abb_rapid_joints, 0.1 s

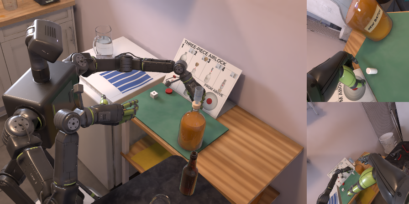R joints 66 34 -12 132 -100 83 -79, 366 -57 496, -7 95 -32, 100 7 -1, 96, tips 15 -12 123, 21 106 124, 4 106 125, -13 107 122, -28 104 102. L joints 45 57 -32 68 76 -57 -53, 593 483 104, 24 27 -93, -76 65 -1, 39, tips 15 -10 125, 15 -84 125, 6 -43 74, -10 -41 66, -21 -39 59. Torso joints 471. Base. Camera 695 -887 1266, -18 73 -66, 96 29 5
T_ROB_R: MoveAbsJ [65.5,34.3,-11.7,131.6,-99.6,83.5,-78.6], vmax, fine, tool0;
T_ROB_R: g_MoveTo 96.0;
T_ROB_R: Set_thumb [15.0,-12.0,123.1];
T_ROB_R: Set_index [21.1,105.6,124.2];
T_ROB_R: Set_middle [3.9,106.2,125.3];
T_ROB_R: Set_ring [-12.5,106.7,121.6];
T_ROB_R: Set_little [-28.1,104.4,102.2];
T_ROB_L: MoveAbsJ [45.5,56.7,-31.9,68.1,75.9,-57.1,-53.0], vmax, fine, tool0;
T_ROB_L: g_MoveTo 38.6;
T_ROB_L: Set_thumb [14.6,-9.9,124.7];
T_ROB_L: Set_index [14.8,-83.5,125.3];
T_ROB_L: Set_middle [5.7,-43.4,73.9];
T_ROB_L: Set_ring [-10.0,-40.7,65.7];
T_ROB_L: Set_little [-21.5,-39.1,59.4];
Set_torso [471.3];
Set_base [0.0,0.0,0.0];

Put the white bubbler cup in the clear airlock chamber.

T_ROB_L: MoveAbsJ [43.4,56.0,-31.8,67.3,76.1,-54.9,-54.2], vmax, fine, tool0;
T_ROB_L: g_MoveTo 22.5;
T_ROB_L: Set_thumb [14.6,-20.9,124.7];
T_ROB_L: Set_index [14.8,-71.5,125.3];
T_ROB_L: Set_middle [5.7,-43.4,74.1];
T_ROB_L: Set_ring [-10.0,-40.6,65.7];
T_ROB_L: Set_little [-21.2,-39.1,59.5];
